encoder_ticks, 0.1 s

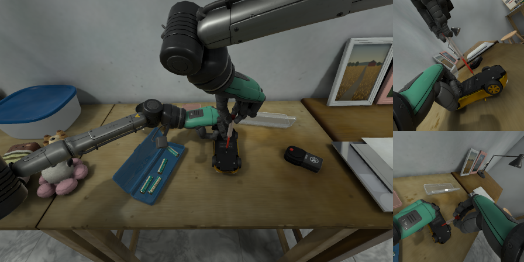R joints 144 12 -114 99 91 -98 136, 541 -43 177, 12 -2 -99, 53 -84 8, 2, tips 15 39 124, 24 57 126, 6 54 124, -10 43 56, -22 41 52. L joints 82 34 -76 79 -40 39 102, 607 -38 50, 11 -59 -80, -11 80 -60, 0, tips 21 -44 80, 17 -50 125, 6 -44 74, -10 -40 66, -22 -39 60. Torso joints 121. Base. Head 5 25. Camera 222 7 418, 74 7 -67, 8 -100 -2
3683,2186,746,3174,3082,934,3595,2,15,39,124,24,57,126,6,54,124,-10,43,56,-22,41,52,2986,2439,1183,2943,1590,2497,3210,0,21,-44,80,17,-50,125,6,-44,74,-10,-40,66,-22,-39,60,121,0,0,2048,2101,2328

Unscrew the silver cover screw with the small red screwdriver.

3663,2168,747,3110,3098,924,3528,0,17,48,121,22,48,123,6,53,124,-11,43,56,-22,41,51,2986,2437,1182,2939,1589,2499,3209,0,21,-44,81,16,-53,125,6,-44,74,-10,-40,66,-22,-39,60,121,0,0,2048,2099,2328
